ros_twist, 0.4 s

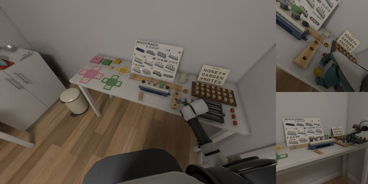R 420 -431 828, 3 -2 -100, 87 -50 3, 43, tips 15 18 124, 23 76 125, 6 76 125, -10 40 66, -22 39 60. Base. Camera 69 -18 1517, 63 -10 -77, -17 -99 0

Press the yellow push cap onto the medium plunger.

twist: {linear: {x: 0.002, y: 0.000, z: -0.022}, angular: {x: 0.00, y: 0.00, z: 0.00}}
gripper: {position: 0.029}
thumb: {thumb_x: 0.000, thumb_y: 0.018, thumb_z: 0.000}
index: {index_x: 0.000, index_y: -0.022, index_z: 0.000}
middle: {middle_x: 0.000, middle_y: -0.022, middle_z: 0.000}
ring: {ring_x: 0.000, ring_y: 0.000, ring_z: 0.000}
little: {little_x: 0.000, little_y: 0.000, little_z: 0.000}
cmd_vel: {linear: {x: 0.000, y: 0.000}, angular: {z: 0.000}}
